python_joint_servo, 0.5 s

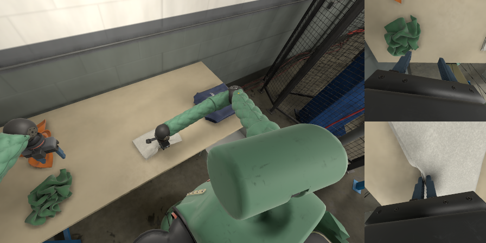R joints 65 36 -96 123 55 -84 0, 549 -37 820, 11 0 -99, 99 0 11, 8. L joints 90 75 -91 116 91 -93 26, 637 465 1071, -9 2 -100, -26 -97 0, 68. Torso joints 750. Base. Camera 113 201 1828, 43 -38 -82, -56 -83 9
right.servo_j([1.130, 0.633, -1.680, 2.149, 0.951, -1.468, 0.004])
right.gripper.move(0.008)
left.servo_j([1.567, 1.310, -1.596, 2.023, 1.593, -1.623, 0.450])
left.gripper.move(0.068)
torso.move(0.750)
base.move(0.000, 0.000, 0.000)

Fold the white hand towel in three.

right.servo_j([1.134, 0.632, -1.676, 2.144, 0.960, -1.470, -0.003])
right.gripper.move(0.007)
left.servo_j([1.567, 1.310, -1.595, 2.023, 1.593, -1.624, 0.449])
